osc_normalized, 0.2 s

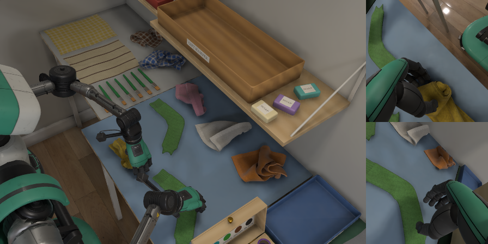R 463 -326 83, 0 0 -100, 99 11 0, 42, tips 15 18 124, 21 75 125, 4 76 125, -13 76 122, -27 78 109. L 433 -43 26, 7 40 -91, 13 90 41, 44, tips 15 -18 124, 21 -77 125, 4 -78 125, -13 -76 122, -27 -79 110. Base. Camera 144 -751 1092, 39 54 -75, 82 -58 1

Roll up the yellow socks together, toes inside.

[0.000, 0.000, 0.000, 0.000, 0.000, 0.000, 0.11, 0.000, 0.000, 0.000, 0.000, 0.000, 0.000, 0.000, 0.000, 0.000, 0.000, 0.000, 0.000, 0.000, 0.000, 0.000, 0.003, 0.014, -0.001, 0.051, -0.009, -0.003, 0.21, 0.000, -0.019, 0.000, 0.000, 0.026, 0.000, 0.000, 0.038, 0.000, 0.000, 0.015, 0.000, 0.000, 0.005, 0.000, 0.000, 0.000, 0.000]
